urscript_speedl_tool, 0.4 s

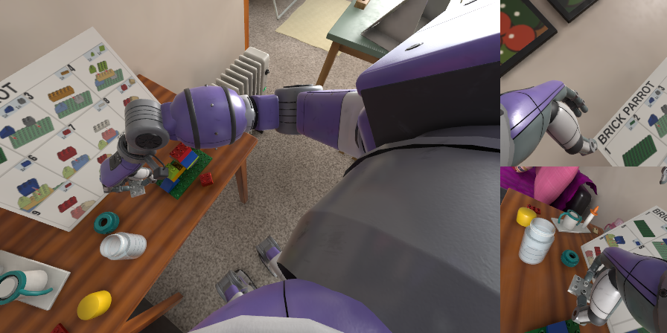R -288 467 152, -7 100 -1, -94 -7 -34, 16, tips 17 25 107, 18 67 108, 6 45 63, -10 42 56. L -541 210 118, -45 82 35, 48 55 -69, 50, tips 15 -14 124, 24 -79 125, 7 -79 125, -10 -40 66. Base. Head -40 66. Camera 537, 0 91 41, 100 0 0

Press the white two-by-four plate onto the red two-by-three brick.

speedl(in_tool([-0.045, -0.087, -0.058, -0.07, 0.10, 0.71]), a=5) # right
rq_move(253) # right
set_thumb([0.000, 0.000, 0.000]) # right
set_index([0.000, 0.000, 0.000]) # right
set_middle([0.000, 0.000, 0.000]) # right
set_ring([0.000, 0.000, 0.000]) # right
speedl(in_tool([0.000, 0.000, 0.000, 0.00, 0.00, 0.00]), a=5) # left
rq_move(123) # left
set_thumb([0.000, 0.000, 0.000]) # left
set_index([0.000, 0.000, 0.000]) # left
set_middle([0.000, 0.000, 0.000]) # left
set_ring([0.000, 0.000, 0.000]) # left
set_base([0.000, 0.000, 0.000])
set_head([0.00, 0.00])
